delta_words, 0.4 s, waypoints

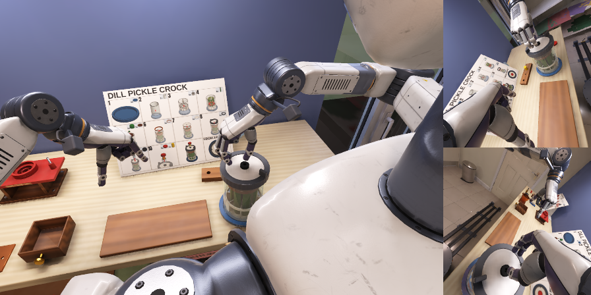R 30 408 462, 1 100 -1, -98 1 -18, 30, tips 15 24 125, 24 69 125, 6 70 125, -10 40 66, -22 39 59. L -245 404 423, 0 100 0, -70 0 -72, 69, tips 15 12 123, 15 -101 125, 7 -43 74, -10 -40 66, -22 -39 59. Base. Camera 621, -1 63 78, 100 2 0

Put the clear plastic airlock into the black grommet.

R right 6 up 31 away 66 cw 21t499500499i500500500m500500500r500500499l500500500 L right 0 open 1t500499500i500497499m500499499r500500500l500500500 B500500500
